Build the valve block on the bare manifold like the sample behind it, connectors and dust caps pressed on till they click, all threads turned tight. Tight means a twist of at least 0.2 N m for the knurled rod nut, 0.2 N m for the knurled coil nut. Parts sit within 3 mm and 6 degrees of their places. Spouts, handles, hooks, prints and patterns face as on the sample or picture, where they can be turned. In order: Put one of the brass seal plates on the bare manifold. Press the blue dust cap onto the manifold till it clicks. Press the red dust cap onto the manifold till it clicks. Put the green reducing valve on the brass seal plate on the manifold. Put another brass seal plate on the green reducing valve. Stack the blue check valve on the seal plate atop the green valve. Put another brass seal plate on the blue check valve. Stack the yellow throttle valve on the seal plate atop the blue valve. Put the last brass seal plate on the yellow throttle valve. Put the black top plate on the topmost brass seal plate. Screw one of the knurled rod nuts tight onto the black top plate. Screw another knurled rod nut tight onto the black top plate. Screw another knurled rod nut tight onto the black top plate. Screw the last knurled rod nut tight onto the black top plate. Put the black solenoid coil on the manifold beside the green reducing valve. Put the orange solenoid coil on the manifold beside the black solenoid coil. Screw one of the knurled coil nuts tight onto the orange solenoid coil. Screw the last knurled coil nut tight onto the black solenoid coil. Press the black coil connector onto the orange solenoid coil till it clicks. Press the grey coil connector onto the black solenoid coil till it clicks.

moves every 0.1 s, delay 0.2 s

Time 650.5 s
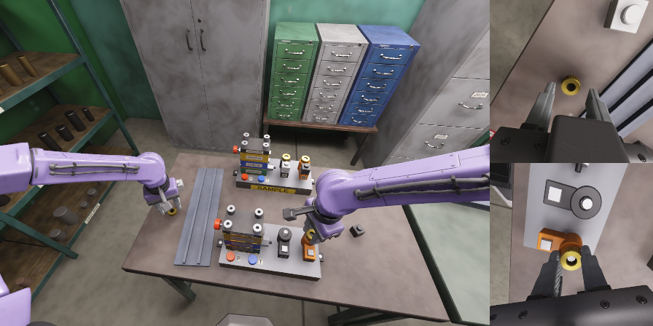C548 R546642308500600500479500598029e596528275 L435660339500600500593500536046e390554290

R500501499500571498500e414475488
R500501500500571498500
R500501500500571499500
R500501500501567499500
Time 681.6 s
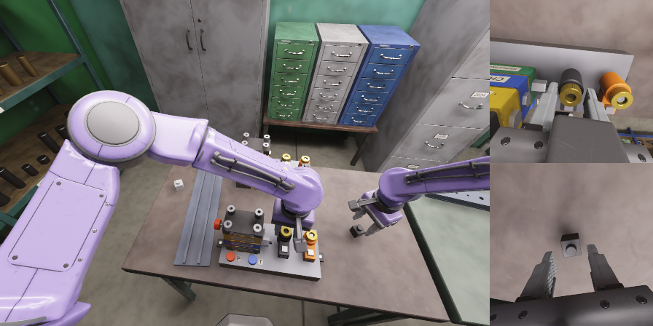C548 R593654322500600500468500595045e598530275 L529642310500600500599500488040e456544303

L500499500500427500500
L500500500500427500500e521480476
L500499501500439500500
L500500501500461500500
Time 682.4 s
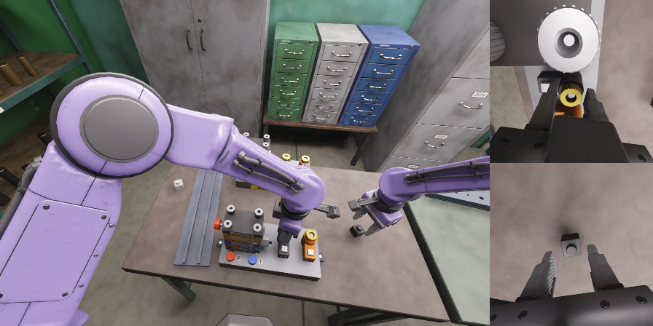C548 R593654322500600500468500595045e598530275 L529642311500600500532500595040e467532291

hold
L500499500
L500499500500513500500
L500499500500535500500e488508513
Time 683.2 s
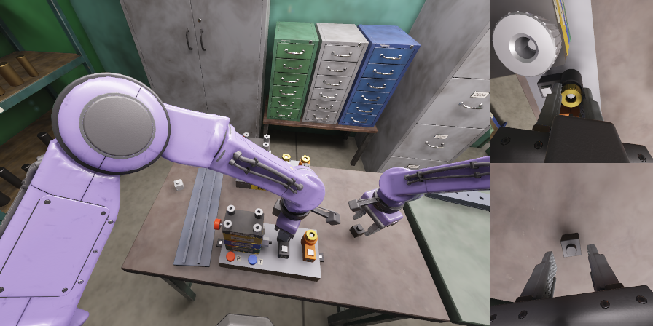C548 R593654322500600500468500595045e598530275 L528642311500600500556500583029e465534294

L500499500500573499500
L500499500500573499500e480528521
L500499500500573500500
L500499500500573500500e483530517
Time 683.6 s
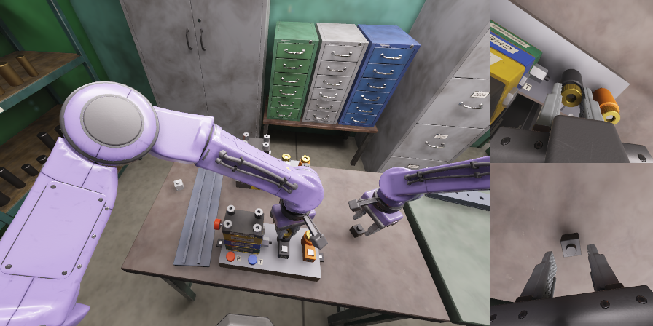C548 R593654322500600500468500595045e598530275 L528642310500600500599500516029e458542301

L500499500500574500500
L500499500500574500500e485529513
L500500500500574500500
L500499500500573500500e488530510
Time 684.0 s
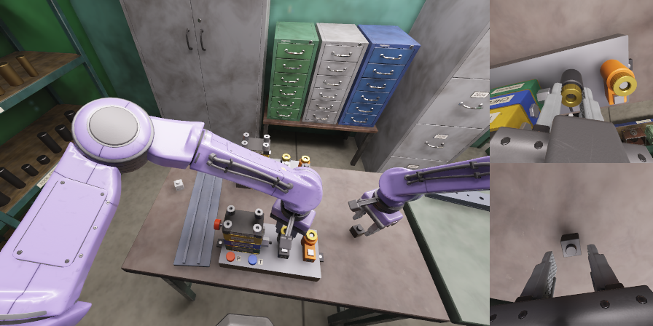C548 R593654322500600500468500595045e598530275 L528642311500600500579500439029e453551307

L500499500500573500500
L500499500500573500500e490528507
L500499500500574500500
L500499500500574500500e492528505
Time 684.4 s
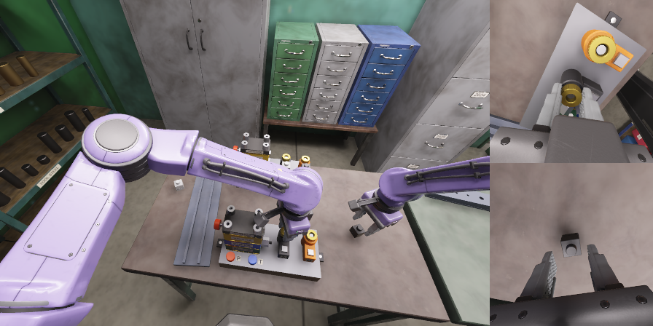C548 R593654322500600500468500595045e598530275 L529642311500600500509500400029e449560310

L500499500500574500500
L500499500500573500500e493527503
Re500502499 L500499500500573500500
L500499500500573500500
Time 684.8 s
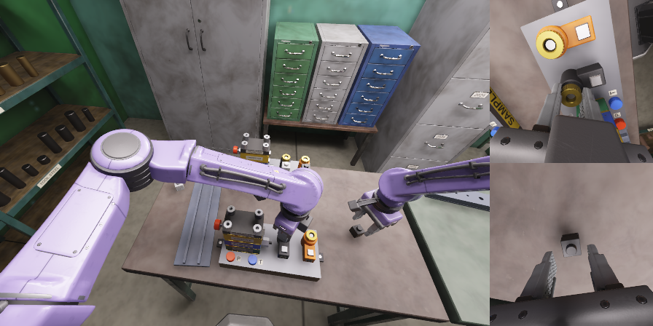C548 R593655322500600500468500595045e598530275 L529643311500600500432500426029e446569312

L500499500500574500500
L500499500500574500500e498523499
L500499500500574500500
L500499500500574500500e499524498
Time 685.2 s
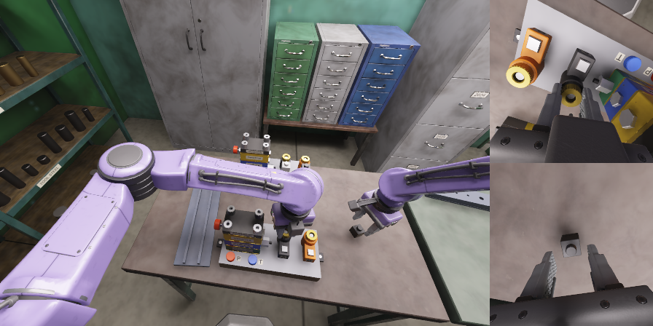C548 R593654322500600500468500595045e598530275 L529642311500600500400500499029e445577312

L500499500500574500500
L500499500500574500500e499524497
L500499500500574500500
L500499500500574500500e501524495
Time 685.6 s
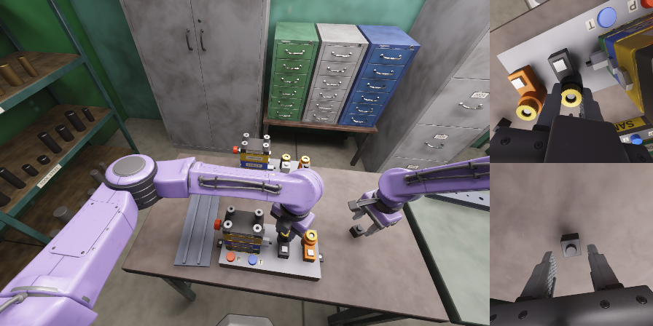C548 R593654322500600500468500595045e598530275 L528642311500600500432500573029e444584311

L500499500500574500500
L500499500500573500500e502523494
L500499500500561500500
L500499500500539500500
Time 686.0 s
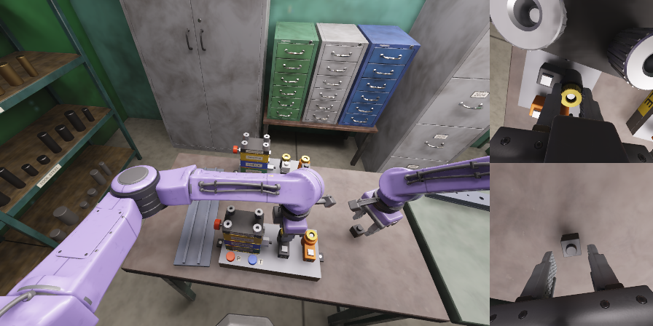C548 R593654322500600500468500595045e598530275 L528642311500600500508500600029e444592310

L500499500500519500500
hold
hold
hold
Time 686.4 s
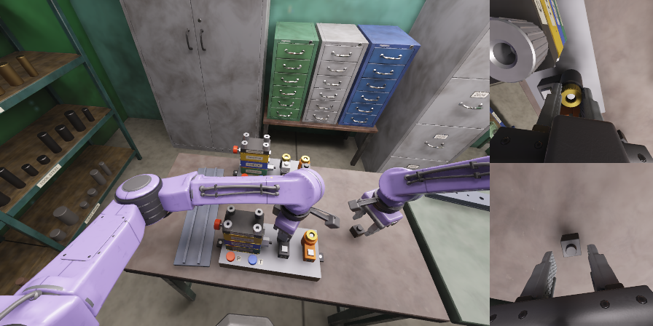C548 R593654322500600500468500595045e598530275 L529642311500600500557500582029e445596309

L500499500500500500511
hold
hold
hold
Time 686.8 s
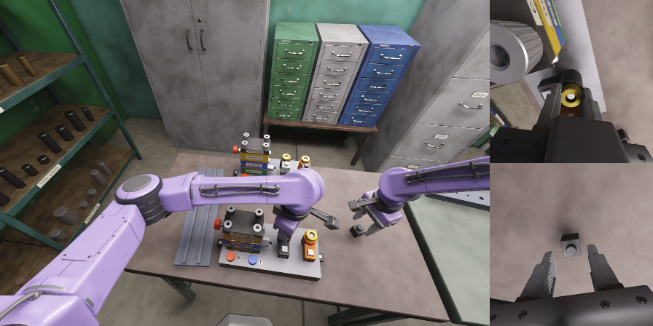C548 R593654322500600500468500595045e598530275 L529642311500600500559500581037e445596309

L500500500500496500500
L500500500500478500500e499494502
L500500500500457500500
L499500500500441500500e498485504
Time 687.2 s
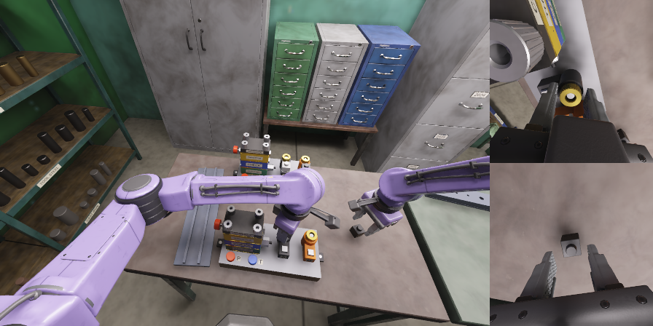C548 R593654322500600500468500595045e598530275 L529642311500600500557500582040e445596309

L500500500500433500500
L500500499500431500500e499481504
L500500499500430500500
L500500500500429500500e499481503
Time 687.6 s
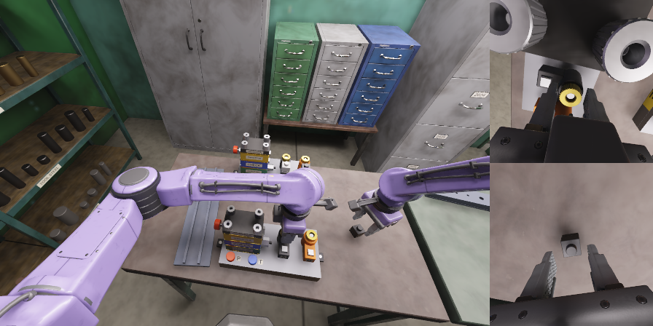C548 R593654322500600500468500595045e598530275 L529642311500600500497500600040e445591310

L500499500500429500500
L500499500500429500500e500481502
L500499500500429500500
L500500500500430500500e500477502
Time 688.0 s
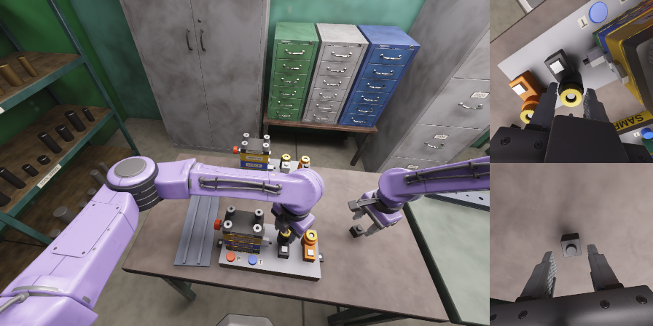C548 R593655322500600500468500595045e598530275 L529643311500600500427500568040e445585311

L500500500500430500500e501476502
L500500500500430500500e503477500
L500499500500429500500e504476499
L499500500500429500500e503478499
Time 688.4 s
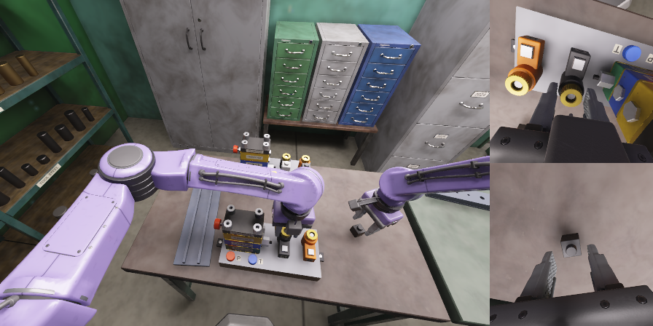C548 R593654322500600500468500595045e598530275 L529642311500600500400500496040e445577312

L499500500500429500500
L499499500500429500500e506475497
L500500500500430500500
L500499500500430500500e506478496
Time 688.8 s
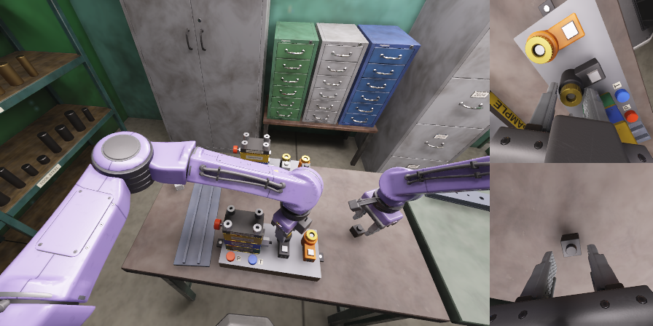C548 R593654322500600500468500595045e598530275 L529642311500600500433500426040e446570312

L500499500500430500500
L500500500500429500500e508476494
L500500500500429500500
L500500500500429500500e510474491
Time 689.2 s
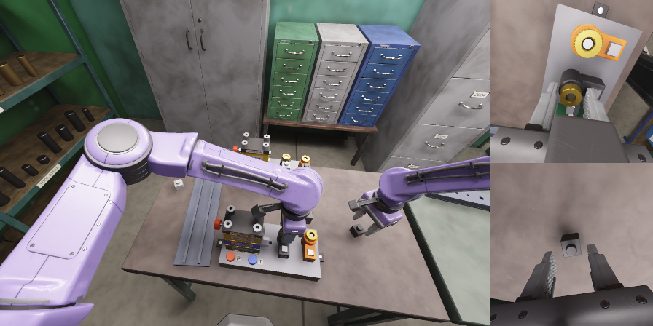C548 R593654322500600500468500595045e598530275 L529642311500600500505500400040e448561310

L500499500500429500500
L500499500500430500500e511476489
L500499500500430499500
L500500500500430499500e513476487
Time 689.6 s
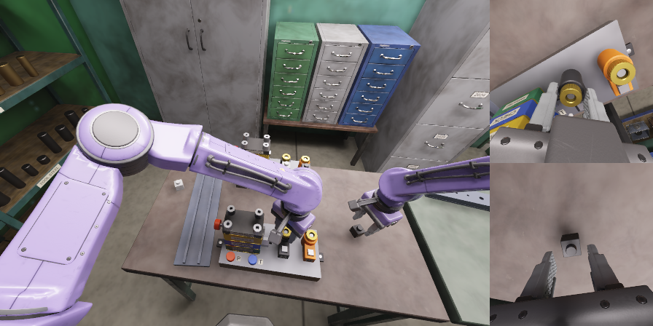C548 R593654322500600500468500595045e598530275 L529642311500600500575500434040e452553308

L499500500500429500500
L499500500500429500500e516476483
L500500500500429500500
L500499500500430500500e518478480
